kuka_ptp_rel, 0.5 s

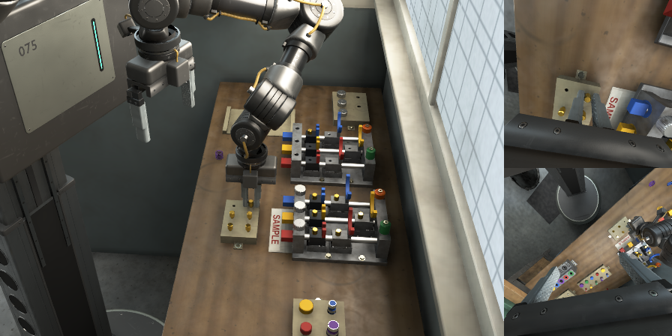R joints 135 -5 -96 119 -57 33 -138, 312 42 406, 0 0 -100, 0 100 0, 110. L joints 75 43 -117 126 -65 -30 108, 330 279 41, -1 0 -100, 88 47 -1, 15. Torso joints 873. Base. Camera 875 -576 964, -42 65 -63, 84 54 0

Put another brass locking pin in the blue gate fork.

R: PTP_REL {A1 -0.11, A2 0.00, A3 -0.04, A4 0.18, A5 0.04, A6 -0.22, A7 0.12}
L: PTP_REL {A1 4.32, A2 0.32, A3 -0.51, A4 4.09, A5 -2.26, A6 2.35, A7 4.40}
L: GRIP(0.5)
SET_torso({t1 1.2})
